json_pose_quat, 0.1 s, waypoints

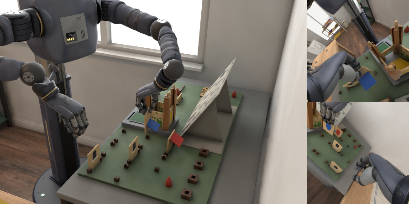R 481 -300 215, 0 0 -100, 86 50 0, 17, tips 15 31 125, 21 63 125, 4 62 126, -13 63 121, -28 65 109. L 520 19 167, 0 0 -100, 95 31 0, 1, tips 15 -38 124, 21 -55 126, 4 -53 126, -12 -51 122, -27 -51 109. Base. Camera 1213 -786 784, -56 68 -48, 76 65 2
{"right": {"position": [0.481, -0.300, 0.215], "rotation": [0.001, -0.498, -0.867, -0.002], "gripper": 0.017, "thumb": [0.015, 0.031, 0.125], "index": [0.021, 0.063, 0.125], "middle": [0.004, 0.062, 0.126], "ring": [-0.013, 0.063, 0.121], "little": [-0.028, 0.065, 0.109]}, "left": {"position": [0.520, 0.019, 0.167], "rotation": [0.001, 0.589, 0.808, 0.001], "gripper": 0.001, "thumb": [0.015, -0.038, 0.124], "index": [0.021, -0.055, 0.126], "middle": [0.004, -0.053, 0.126], "ring": [-0.012, -0.051, 0.122], "little": [-0.027, -0.051, 0.109]}, "base": [0.000, 0.000, 0.000]}

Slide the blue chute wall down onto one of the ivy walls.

{"right": {"position": [0.480, -0.300, 0.215], "middle": [0.004, 0.062, 0.125], "ring": [-0.013, 0.062, 0.121]}, "left": {"position": [0.516, 0.036, 0.239], "rotation": [-0.002, 0.467, 0.884, -0.006], "gripper": 0.000, "thumb": [0.016, -0.051, 0.119], "index": [0.020, -0.047, 0.123], "middle": [0.004, -0.050, 0.124], "ring": [-0.013, -0.050, 0.122], "little": [-0.027, -0.052, 0.109]}}
